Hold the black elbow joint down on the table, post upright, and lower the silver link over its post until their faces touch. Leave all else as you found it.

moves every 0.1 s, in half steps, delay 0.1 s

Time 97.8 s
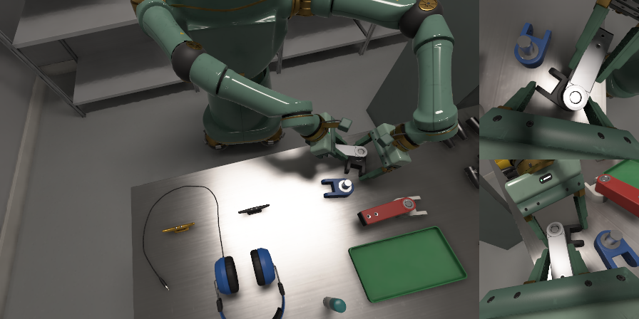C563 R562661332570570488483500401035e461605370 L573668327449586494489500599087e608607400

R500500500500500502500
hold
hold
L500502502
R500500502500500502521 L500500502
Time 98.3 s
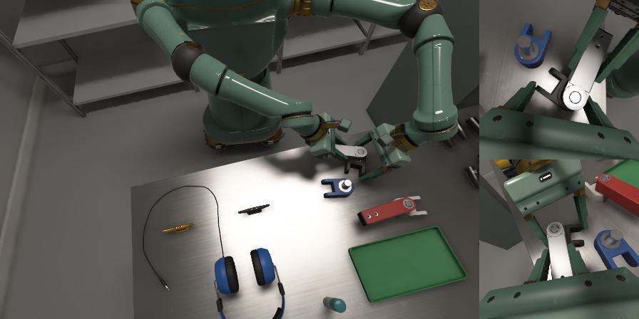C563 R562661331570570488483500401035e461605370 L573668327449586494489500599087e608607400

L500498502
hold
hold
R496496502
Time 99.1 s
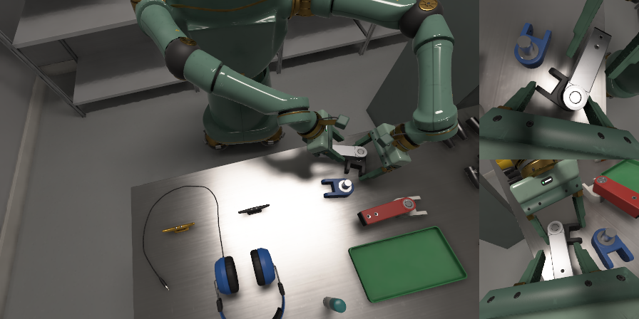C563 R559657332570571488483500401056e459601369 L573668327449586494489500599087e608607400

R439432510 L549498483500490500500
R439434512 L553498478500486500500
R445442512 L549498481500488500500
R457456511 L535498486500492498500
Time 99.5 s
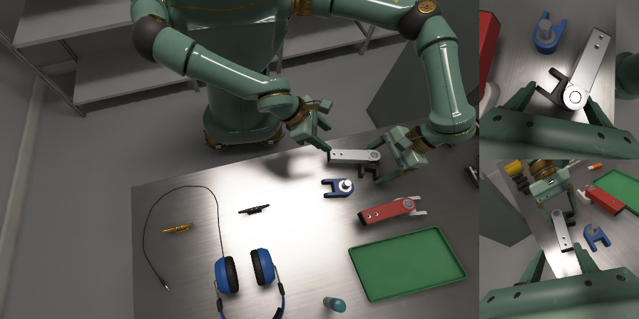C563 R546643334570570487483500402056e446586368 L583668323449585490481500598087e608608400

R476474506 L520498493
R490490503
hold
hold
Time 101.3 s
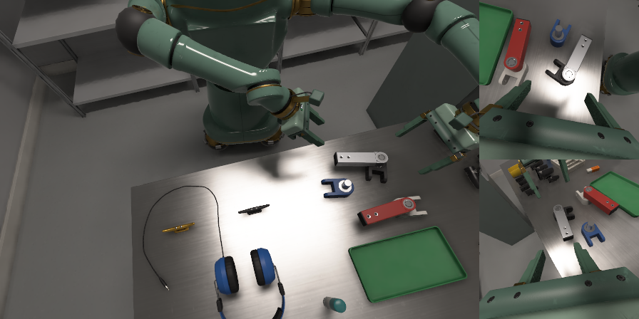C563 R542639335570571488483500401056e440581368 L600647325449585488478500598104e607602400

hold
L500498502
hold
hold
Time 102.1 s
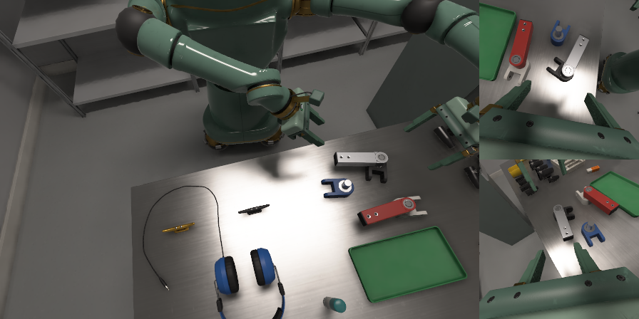C563 R542639335570571488483500401056e440581368 L603644325449586489479500598104e607603399

hold
hold
hold
hold
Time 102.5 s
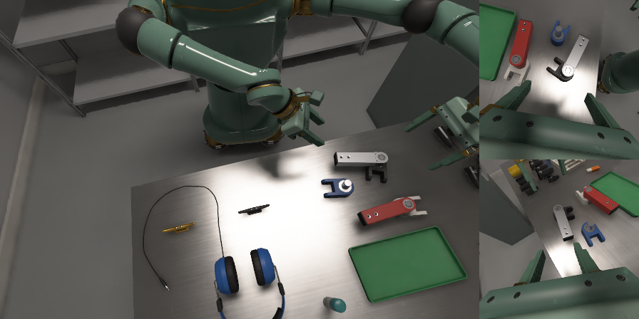C563 R542639335570571488483500401056e440581368 L603644325449586489479500598104e607603399

done
